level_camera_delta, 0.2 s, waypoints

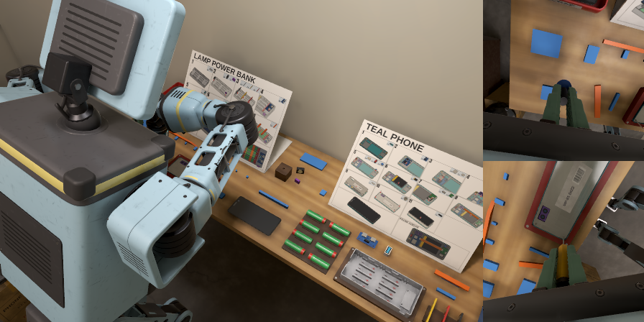R -268 981 910, 0 100 0, 8 0 -100, 13. L -387 986 1085, 0 100 0, 81 0 -59, 10. Base. Camera 1075, -1 75 67, 100 1 0

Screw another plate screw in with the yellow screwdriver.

R499501499500501500487 L500500500500500500491 B500500500
